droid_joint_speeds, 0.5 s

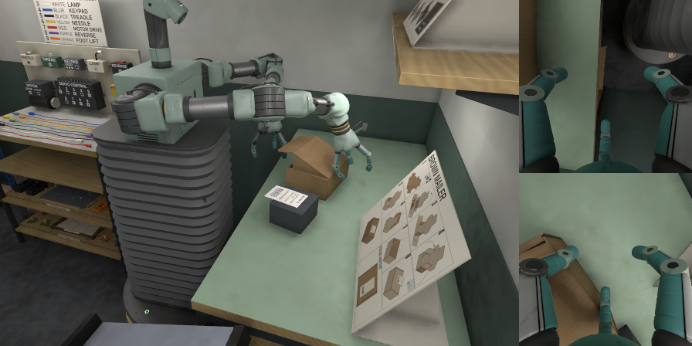R joints 98 -5 -114 56 -108 69 -55, 670 71 88, 39 8 -92, 18 -98 -1, 87, tips 0 -52 147, 45 26 147, -45 26 146. L joints 91 53 -102 140 -131 93 -90, 353 200 54, 9 -8 -99, -87 -49 -4, 121, tips 0 69 147, 59 -34 147, -59 -34 147. Torso joints 308. Base. Camera 571 -1003 645, -19 85 -49, 98 22 1

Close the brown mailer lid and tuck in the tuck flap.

[-0.11, 0.25, 0.26, 0.12, 0.30, -0.19, -0.57, 0.38, 0.000, 0.000, 0.000, 0.000, 0.000, 0.000, 0.000, 0.000, 0.000, 0.16, -0.12, 0.13, -0.20, 0.52, 0.18, -0.21, 0.31, 0.000, -0.019, 0.002, -0.033, 0.019, 0.001, 0.033, 0.019, 0.001, 0.000, 0.000, 0.000, 0.000]
